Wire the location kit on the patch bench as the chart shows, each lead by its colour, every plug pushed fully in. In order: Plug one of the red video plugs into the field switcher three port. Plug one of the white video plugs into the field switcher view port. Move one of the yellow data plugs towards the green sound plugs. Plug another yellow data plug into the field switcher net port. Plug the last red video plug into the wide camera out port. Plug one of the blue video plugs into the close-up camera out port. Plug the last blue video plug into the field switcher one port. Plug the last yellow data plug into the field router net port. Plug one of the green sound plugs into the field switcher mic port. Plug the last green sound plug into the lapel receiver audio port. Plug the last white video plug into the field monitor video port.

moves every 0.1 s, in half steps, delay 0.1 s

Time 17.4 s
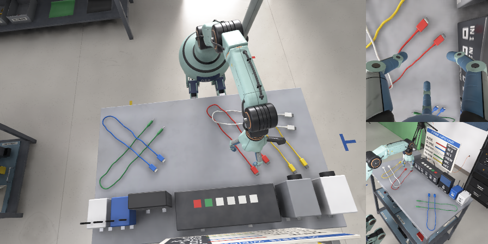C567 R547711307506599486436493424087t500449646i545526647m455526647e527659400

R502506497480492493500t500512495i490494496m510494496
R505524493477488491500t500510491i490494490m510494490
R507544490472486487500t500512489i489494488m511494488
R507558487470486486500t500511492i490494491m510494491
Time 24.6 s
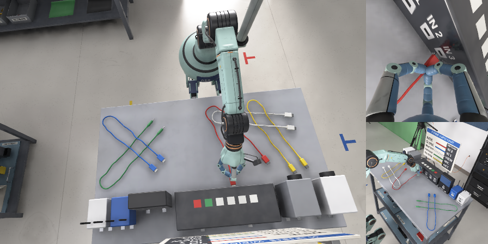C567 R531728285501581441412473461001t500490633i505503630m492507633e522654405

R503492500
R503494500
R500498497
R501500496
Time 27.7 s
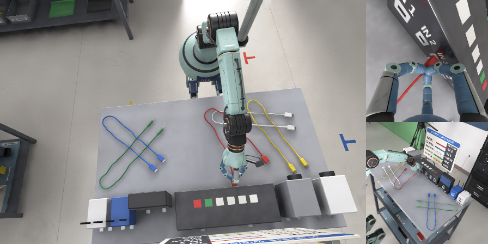C567 R532726283500578438412470462001t500490633i504502630m492506633e523654405

hold
R500500500t500509494i493496495m511492491
R499500504t500504496i499500498m505496494
R498500506t500495499i508505502m496501498
R499498509m495501499
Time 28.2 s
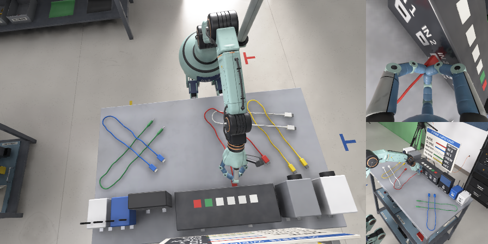C567 R532726283500578438412470463002t500490632i506503630m492506632e523654405

R500492510t500490501i510506503m491503501
R501488513t500494500m494503501
R505480521499490502500t500496500i505503500
R514472532499478502500t500498500i503502500m498501500
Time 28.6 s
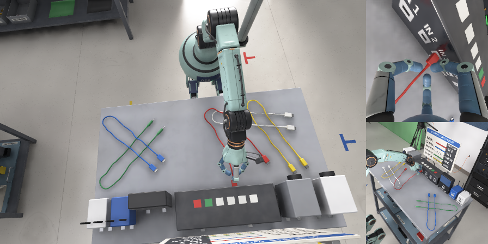C567 R533723286501578437414469460020t500481632i515509633m484509632e523651409

R531470549502466501500i502501500m498501500
R550470560500456503500t500498500i502501500m498501500
R564476565500450503500t500499500
R573484567500448503500t500499500i502501500m498501500
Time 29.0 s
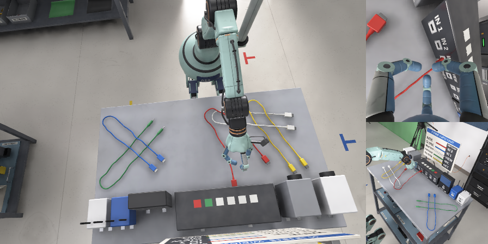C567 R543717299518578440430467437025t500479633i518510632m482510632e522645419

R576490566502450501500t500499500
R577496565502450501500t500498500
R577502565504448501500t500499500
R575508563504448501500t500499500i501501500m499501500
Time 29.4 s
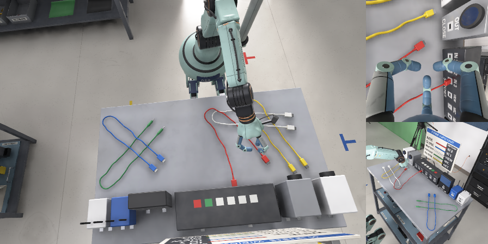C567 R559716313537579451459466415028t500478633i519511633m481511633e522641426

R575514563504450501500
R575518563505448503500
R573524562505448503500
R573530560506448502500
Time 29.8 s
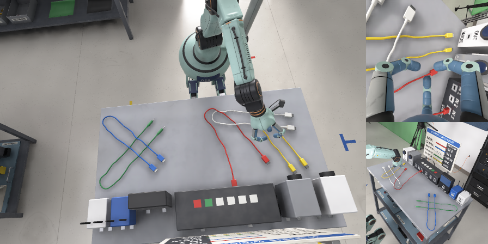C567 R576720327550581469494468406030t500477632i520512633m480512633e523641426

R566536552507450505500
R556540542507454505500
R543538529505464503500
R530530514502474501500
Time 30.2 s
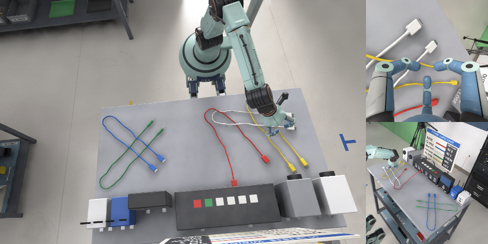C567 R588728337554584489526472408030t500477632i520512633m480512633e527645420

R514516505502486501500
R504506501
hold
R500500500
hold
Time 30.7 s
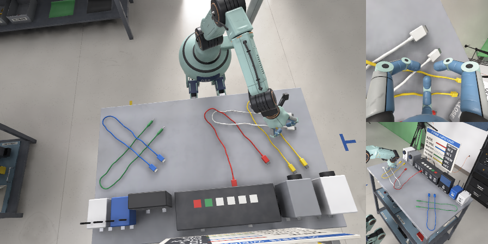C567 R590730338554584493532472409030t500477632i520512633m480512633e528646418

hold
R503500500t500501499i499499499m501499499
R507502500500500503500t500504498i495497497m505497497
R510504500501500506500t500501499i499499499m501499499
R513504499501500506500t500503499i496497498m504497498
R510504500501500506500t500506498i493496496m507496496
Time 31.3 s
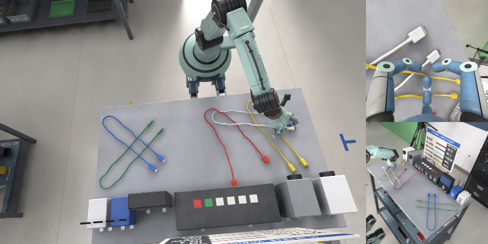C567 R592731338551586494533474409024t500480631i517510631m483510631e529647417

R510504500501500506500t500507497i491495495m509495495
R512504501501500506500t500498501i501501502m499501502
R512504501501500506500t500500501i500500502m500500502
R510504500t500497503i505503505m495503505
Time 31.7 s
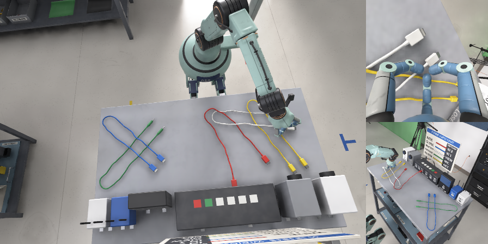C567 R594732338547588494534476409016t500483630i513508630m487508630e531647416

R510506500t500499502
R510508500
R508508499
R506506499
